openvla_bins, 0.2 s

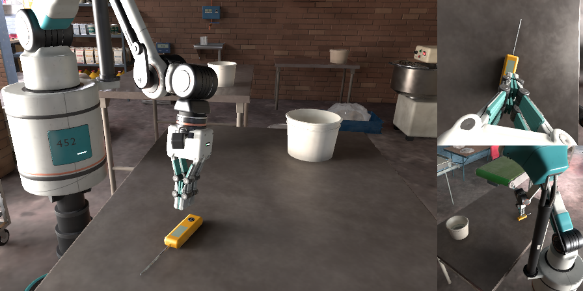R -74 116 757, -10 98 18, -90 -17 41, 0. Camera 466, 1 -93 -36

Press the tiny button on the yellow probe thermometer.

128 133 129 128 128 127 0
